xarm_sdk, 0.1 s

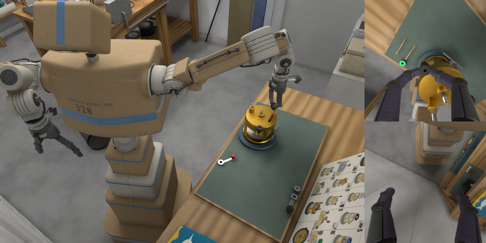R 265 -101 286, 0 0 -100, 0 100 0, 126, tips 0 -74 146, 0 74 147. L -146 652 168, 1 -1 -100, 97 26 0, 16, tips 0 16 144, 0 -16 145. Base. Camera 727 460 999, -66 -16 -74, -15 98 -8
right.set_servo_cartesian([265.0, -101.2, 285.8, -180.0, -0.1, 180.0])
right.set_gripper_position(850)
right.move_thumb(0.0, -74.4, 146.1)
right.move_index(0.0, 73.6, 146.7)
left.set_servo_cartesian([-145.6, 652.0, 168.2, 179.7, 0.5, 104.9])
left.set_gripper_position(108)
left.move_thumb(0.0, 16.3, 144.5)
left.move_index(0.0, -16.4, 145.3)
base.move(0.0, 0.0, 0.0)

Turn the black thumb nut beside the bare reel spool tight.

right.set_servo_cartesian([264.9, -101.3, 285.8, -180.0, -0.1, 180.0])
left.set_servo_cartesian([-147.1, 654.5, 169.8, 179.8, 0.0, 95.4])
left.set_gripper_position(9)
left.move_thumb(0.0, -22.5, 118.2)
left.move_index(0.0, 36.0, 101.5)
base.move(0.1, 0.0, 0.0)
